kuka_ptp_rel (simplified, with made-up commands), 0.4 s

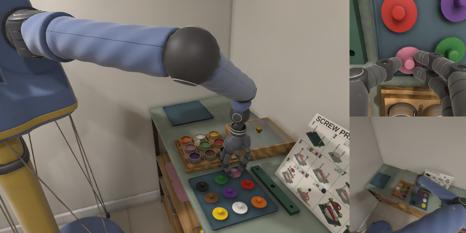R joints 92 75 -123 99 -60 -4 -42, 592 -654 35, 0 0 -100, -90 44 0, 20, tips 0 -22 177, 15 20 178, -15 20 178. Torso joints 872. Camera -100 -1161 749, 53 70 -47, 77 -63 -6

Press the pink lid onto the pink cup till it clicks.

GRIP(13.4)
SET_index({index_x 0.0, index_y -5.5, index_z 1.4})
SET_middle({middle_x 0.0, middle_y -7.6, middle_z -0.1})
